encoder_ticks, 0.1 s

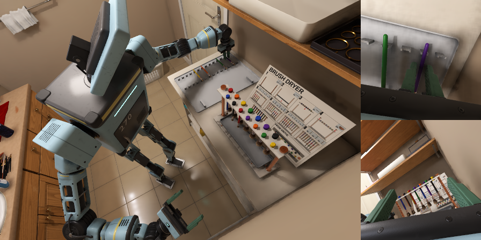R joints 29 50 -28 96 7 46 -111, 506 -249 222, 51 73 45, 86 -41 -31, 99. L joints 37 61 13 43 47 -85 -85, 331 793 34, 7 6 -100, 63 77 9, 18. Torso joints 475. Base. Camera 632 -272 906, -38 42 -82, 89 41 -20
2383,2612,1727,3135,2126,2567,786,99,2468,2741,2193,2536,2584,1076,1080,18,475,0,0,2048

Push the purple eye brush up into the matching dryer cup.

2383,2612,1727,3135,2126,2567,786,100,2486,2732,2179,2506,2576,1097,1068,18,475,0,0,2048
